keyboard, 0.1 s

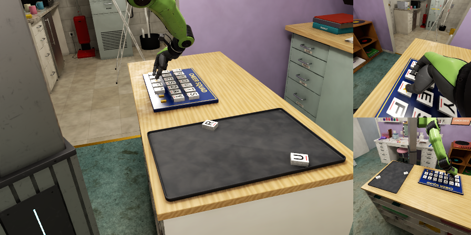R -118 417 1158, -45 88 -17, -29 4 96, 20, tips 15 23 124, 15 72 125, 7 44 71, -10 40 63. Base. Camera 1344, -3 48 88, 100 7 0

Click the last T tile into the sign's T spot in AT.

> d1 s1
